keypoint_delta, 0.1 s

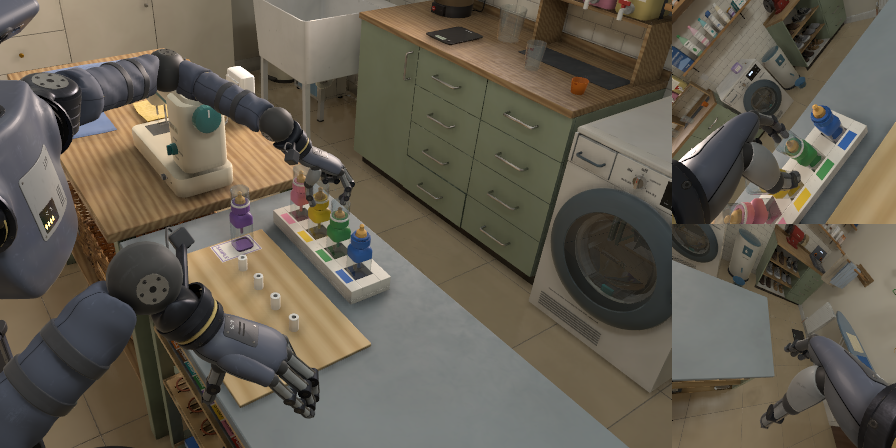R -70 607 511, 0 100 0, 100 0 6, 96, tips 15 -12 123, 21 106 124, 4 106 125, -13 107 122, -28 104 102. L 12 793 1234, 5 100 1, -98 5 -18, 53, tips 15 -12 124, 24 -80 124, 6 -80 123, -10 -41 64, -21 -39 59. Base. Camera 987, 2 57 82, 100 -4 0

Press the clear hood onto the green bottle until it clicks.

R499501500 L504527503483495497492504500t500499500i500497501m500498502r500500501l500500500 B500500500
